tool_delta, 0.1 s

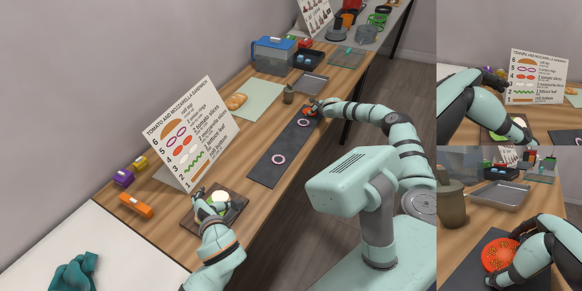R 369 868 1109, -51 77 38, 58 -2 81, 42, tips 13 2 105, 13 77 105, 5 37 62. L -51 578 420, 41 49 77, 89 -6 -45, 81, tips 13 10 103, 18 -89 104, 3 -89 105. Base. Camera 887, -6 69 72, 100 9 0

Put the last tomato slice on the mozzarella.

R500500500500500500495t500503500i500496500m500500498 L500500500500500500500 B500500500
